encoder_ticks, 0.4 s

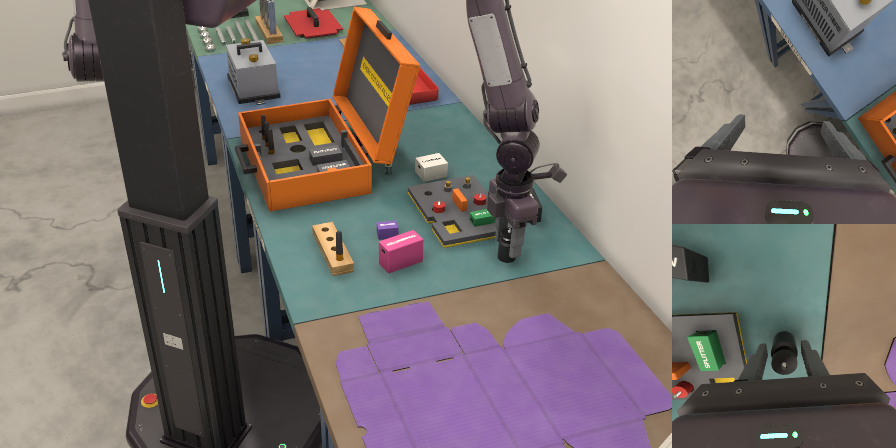R joints 28 83 -112 70 -6 13 -42, 124 -622 836, 0 0 -100, -73 -68 0, 48. L joints -22 -9 38 118 -63 -68 26, 338 336 969, 34 0 -94, 0 -100 0, 110. Torso joints 943. Base. Camera -1229 -908 1817, 74 36 -57, 42 -91 -3
2364,2989,776,2848,1976,2198,1573,48,1799,1950,2482,3395,1337,1269,2343,110,943,0,0,2048

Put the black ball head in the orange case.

2363,2988,777,2847,1976,2198,1573,0,1798,1950,2481,3395,1337,1269,2343,110,943,0,0,2048
